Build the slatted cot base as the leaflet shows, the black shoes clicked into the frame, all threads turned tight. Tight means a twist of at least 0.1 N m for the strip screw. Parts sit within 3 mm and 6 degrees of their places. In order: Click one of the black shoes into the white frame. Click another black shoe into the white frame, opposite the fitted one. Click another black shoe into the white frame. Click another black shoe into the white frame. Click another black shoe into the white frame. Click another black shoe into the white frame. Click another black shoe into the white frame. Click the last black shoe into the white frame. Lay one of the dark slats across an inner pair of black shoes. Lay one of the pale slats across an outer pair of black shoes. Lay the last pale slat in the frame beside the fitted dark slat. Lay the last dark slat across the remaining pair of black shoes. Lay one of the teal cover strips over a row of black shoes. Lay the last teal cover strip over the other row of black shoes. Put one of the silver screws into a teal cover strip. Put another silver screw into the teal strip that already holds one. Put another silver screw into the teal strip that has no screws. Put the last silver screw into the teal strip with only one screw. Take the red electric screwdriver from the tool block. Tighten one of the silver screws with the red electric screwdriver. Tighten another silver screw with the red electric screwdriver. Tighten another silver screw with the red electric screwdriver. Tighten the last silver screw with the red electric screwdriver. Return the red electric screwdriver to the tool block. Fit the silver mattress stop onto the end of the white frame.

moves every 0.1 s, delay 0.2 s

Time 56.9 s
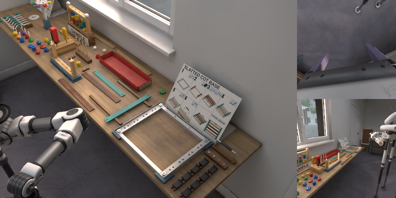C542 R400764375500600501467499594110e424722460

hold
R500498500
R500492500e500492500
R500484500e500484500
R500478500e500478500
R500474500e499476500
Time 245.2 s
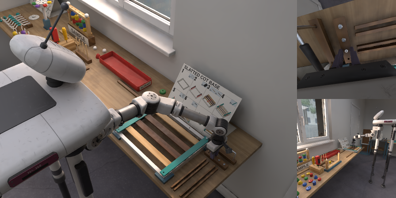C542 R585821488500600500426500433022e500739506

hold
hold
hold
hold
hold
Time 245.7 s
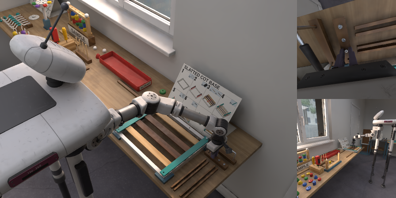C542 R585821488500600500426500433010e500739506

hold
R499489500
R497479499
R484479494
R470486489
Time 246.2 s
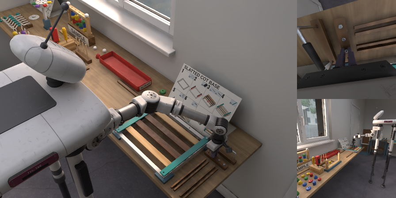C542 R585818488500600500426500433010e499738506

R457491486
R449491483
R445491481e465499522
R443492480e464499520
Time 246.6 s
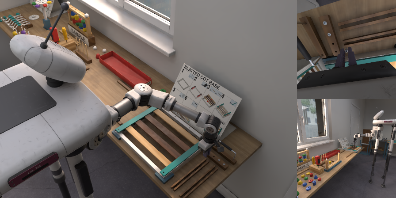C542 R571811483501600501426501433011e491734515

R442493479
R441494479
R441497480
R442500481500500502500
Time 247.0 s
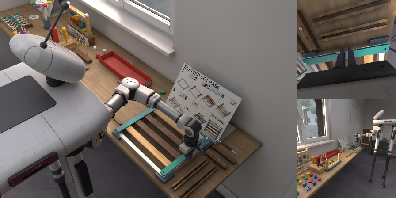C542 R547808474501600500426501433010e475733524

R447504482
R454508485e477507505
R466509489
R478507492
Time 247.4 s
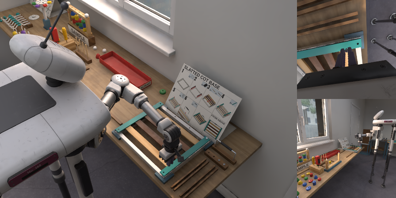C542 R523808465500600501426501433010e462731528

R489503496
R497501499
hold
hold
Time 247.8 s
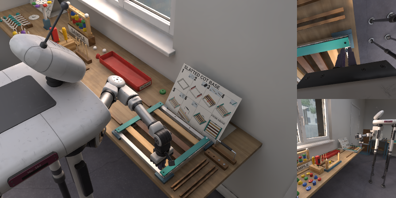C542 R515810463500600500426500433010e457734529

R504502496
R507504493
R507504493
R505503494
R503504497
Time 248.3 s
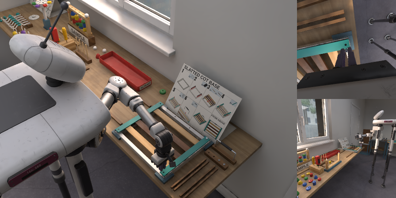C542 R516811461500600500426500433010e459735529

R501505499
R500505500
R500504500
R500504500
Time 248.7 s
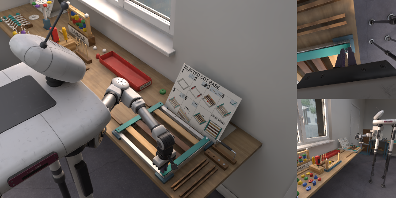C542 R518813460500600500426500433010e462736528

R500503500
R500502500
R500503500
R499503501
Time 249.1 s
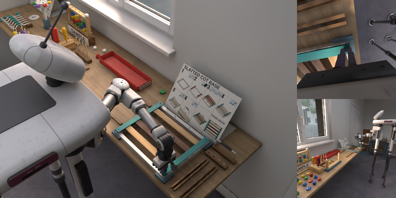C542 R518814460500600500426500433010e462737528

R498502502
hold
R498502503
hold
hold
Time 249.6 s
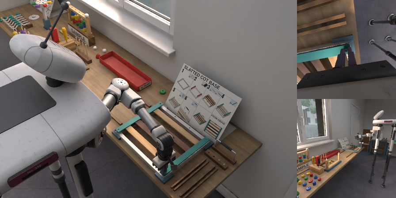C542 R518814460500600500425500433010e461737528

R499501501
R500500500501499501512
hold
R500500500500500500500
hold
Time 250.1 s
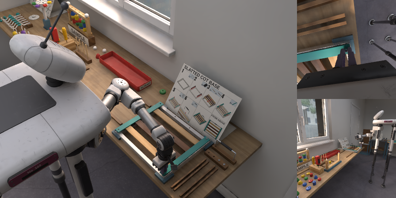C542 R518814460500600500426500433010e461737528

hold
hold
hold
hold
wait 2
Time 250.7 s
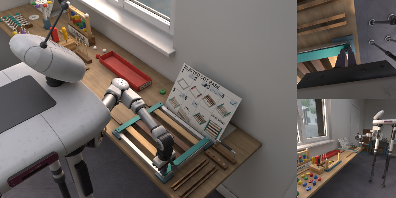C542 R518814460500600500426500433010e461737528

R501499500
R504492501
R510486503
R525488509
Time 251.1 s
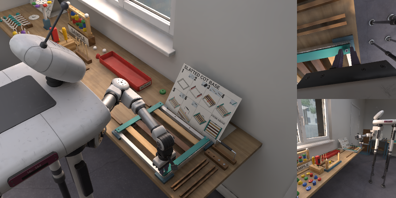C542 R518814460500600500426500433022e461737528

R540494514
R549499516e524500492
R553500518e526503490
R554501518
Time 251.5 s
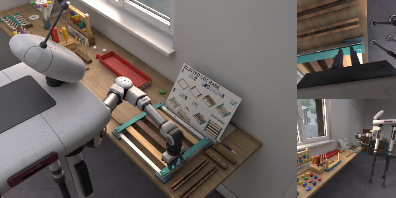C542 R531810464500600500426500433022e466734527

R553502518
R553502519
R554502519
R554503519
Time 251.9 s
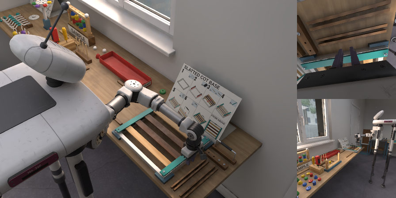C542 R554810472499600500426499433022e479734522

R553503518
R548503516
R541503514
R530503510
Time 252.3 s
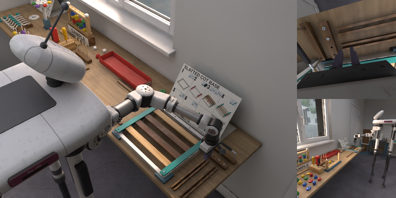C542 R577812480499600500426499433022e493735513

R519503507
R510502504
hold
hold
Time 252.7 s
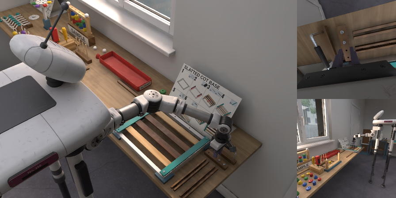C542 R588813484499600500426499433022e502735505

hold
R504508495
R507516491
R506519491
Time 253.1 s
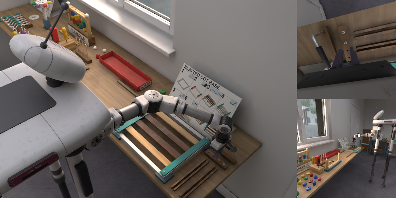C542 R589814484500600500426500433022e503736503

R504515496
R501508499
R500503500
hold
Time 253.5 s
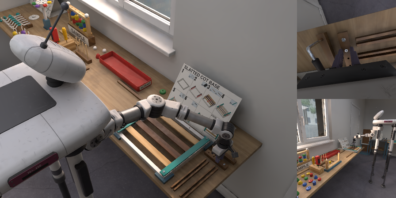C542 R591820481499600500426500433022e506739500

R500500500500500500478
hold
hold
hold
hold
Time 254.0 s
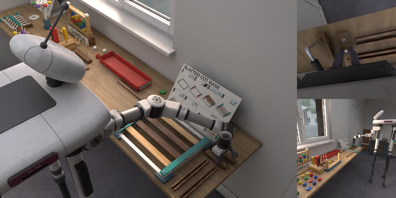C542 R591821482499600500426500433019e506739500

hold
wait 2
R499488500
R496478501
R483478506
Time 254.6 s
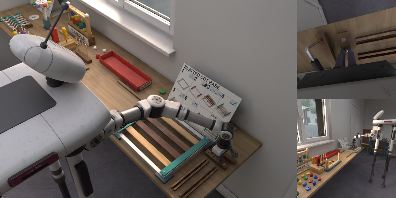C542 R591820482499600500426500433010e506739500

R469485511
R457488516e461496535
R450487518
R445488520
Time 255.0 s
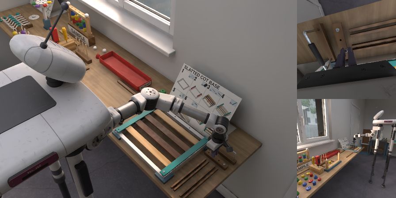C542 R579811486500600500426500433010e494735512

R441490521
R440494522
R440497522
R439499522
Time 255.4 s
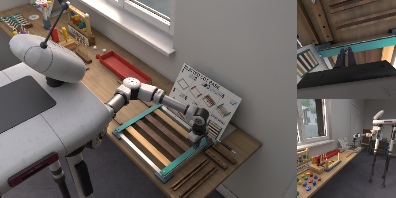C542 R558807493501600500426501433010e477732523

R439500522
R440501523e438497508
R440501523
R439501522
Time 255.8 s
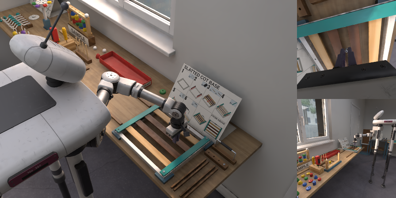C542 R532806502501600500426500433010e451729531

R440500522
R441500522
R441500522
R440501522500500501500e440490479
